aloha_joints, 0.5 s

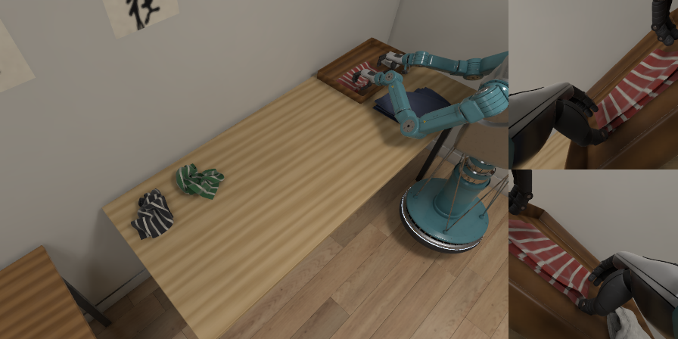R joints 51 11 -47 82 -10 -61 53, 677 -81 50, 41 -1 -91, 91 -2 41, 39, tips 15 20 124, 21 74 125, 4 74 125. L joints 45 13 -36 86 -6 -58 41, 678 127 50, 40 0 -91, -91 1 -40, 39, tips 15 -20 125, 21 -74 125, 4 -73 125. Torso joints 241. Base. Camera -86 1547 1223, 47 -41 -78, -67 -74 -2
[0.791, 0.232, -0.635, 1.509, -0.103, -1.005, 0.710, 0.40, 0.015, -0.020, 0.125, 0.021, -0.074, 0.125, 0.004, -0.073, 0.125, 0.885, 0.185, -0.813, 1.440, -0.176, -1.072, 0.917, 0.41, 0.015, 0.020, 0.124, 0.021, 0.074, 0.125, 0.004, 0.074, 0.125, 0.241, 0.000, 0.000, 0.000]

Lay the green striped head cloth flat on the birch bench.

[0.833, 0.253, -0.606, 1.675, -0.045, -1.172, 0.661, 0.50, 0.015, -0.015, 0.125, 0.021, -0.077, 0.126, 0.004, -0.078, 0.125, 0.939, 0.212, -0.801, 1.605, -0.114, -1.238, 0.862, 0.50, 0.015, 0.015, 0.124, 0.021, 0.079, 0.125, 0.004, 0.079, 0.125, 0.241, 0.000, 0.000, 0.000]
